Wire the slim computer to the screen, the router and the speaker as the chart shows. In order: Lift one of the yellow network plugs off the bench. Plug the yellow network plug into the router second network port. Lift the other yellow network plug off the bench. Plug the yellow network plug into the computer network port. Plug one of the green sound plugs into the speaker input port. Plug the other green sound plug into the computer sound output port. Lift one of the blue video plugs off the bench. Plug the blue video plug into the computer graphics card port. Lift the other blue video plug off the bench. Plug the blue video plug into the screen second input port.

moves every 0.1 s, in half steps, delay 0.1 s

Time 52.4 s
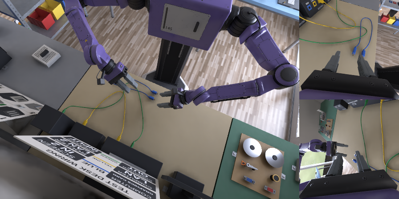C566 R492673342572560466432571481041e420635436 L524701339427566519527503596055e645638340

R498474580505474471500 L460506540507524503500
hold
R499494518
R499498506
hold
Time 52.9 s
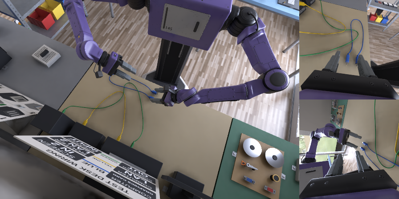C566 R491669354585549478447581474041e420632446 L518703345430564531540500592055e636642337

hold
L502516498498500500476
L502530498
L503546495
L502552498
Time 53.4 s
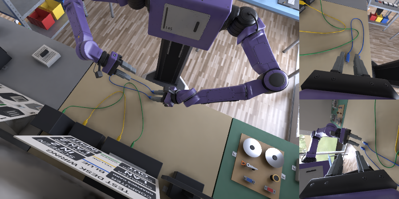C566 R491669355585549479447581474041e420632446 L518705345430564531540500592031e636643337

L502548498
L500538500
L500524500
hold
hold
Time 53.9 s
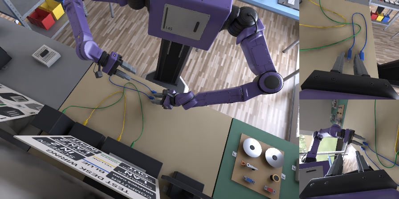C566 R491669355585549479447581474041e420632446 L518712344430564531540500592031e635647337

hold
hold
L500500500500500500469
hold
hold
hold
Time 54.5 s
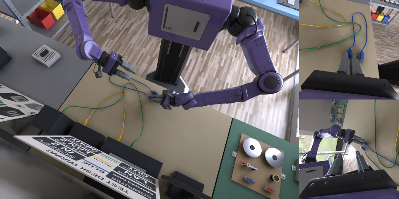C566 R491669355585549479447581474041e420632446 L518713344430564531540500592011e635647337

R502502500 L500494500
R512514498 L500466500500502500500
R526528495 L500436500497504505500
R541548491 L502418498485516521500
R555560488502502500500 L504416499471532540500
R562570485 L506428497456546561500
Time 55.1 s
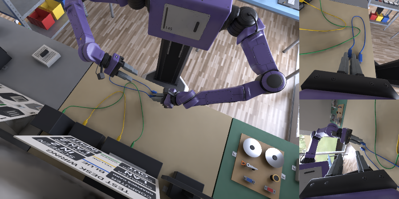C566 R494672354585549479447581474041e420633444 L518706344429563531542503591011e636645337

R566574484 L508440497448554572500
R568576484 L508456497449552570500
R566574484 L508468497458542558500
R566566484500502502500 L506480499472528539500
R564552485
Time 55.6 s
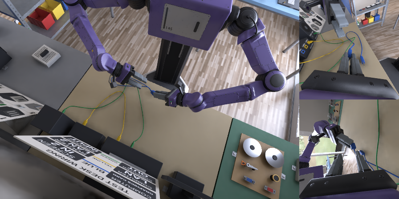C566 R506685351585548479447581475041e420639435 L519695344419543539557546568011e643653343

R561542487e512536455 L502496500
R553532489
R541524491
R529516493
R517510495
